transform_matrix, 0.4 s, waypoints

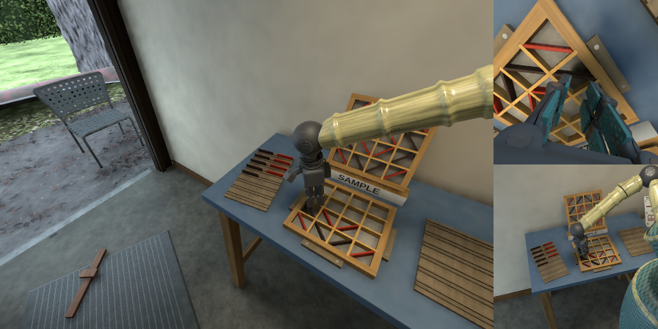R 662 -176 71, 1 -21 -98, 100 7 0, 26. Base. Camera 172 -46 608, 76 13 -64, 14 -99 -4
matrix: -0.072 0.997 0.012 0.662 0.975 0.073 -0.208 -0.176 -0.209 -0.003 -0.978 0.071; gripper: 0.026
base: 0.000 0.000 0.000

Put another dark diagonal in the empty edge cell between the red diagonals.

matrix: 0.137 0.990 -0.026 0.742 0.970 -0.140 -0.200 -0.056 -0.201 0.002 -0.979 0.072
